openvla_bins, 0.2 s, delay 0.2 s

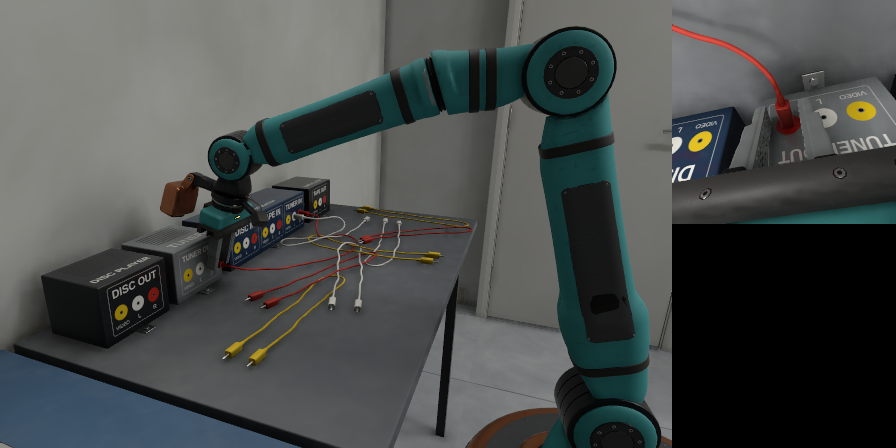R -238 73 917, -25 89 38, -38 28 -88, 28. Camera 1198, 1 -96 -29

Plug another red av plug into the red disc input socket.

132 118 123 128 126 127 64
